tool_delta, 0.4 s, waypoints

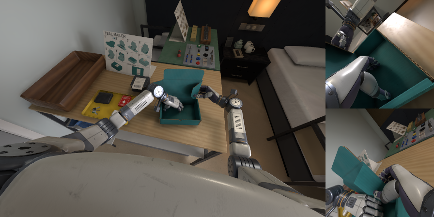R 203 526 457, -99 16 3, 3 0 100, 28, tips 15 25 124, 21 69 125, 4 67 125, -13 69 122, -28 70 109. L 66 647 401, 2 100 8, -99 1 10, 89, tips 15 5 124, 21 -99 125, 4 -99 125, -13 -99 122, -28 -99 105. Base. Head 11 57. Camera 1543, 0 84 54, 100 0 0

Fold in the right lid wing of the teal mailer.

R497495486501483501517t501488500i500504500m500506500r500505500l500506500 L503506520499502501498t500499501i500500500m502501501r500500500l500500500 B500500500
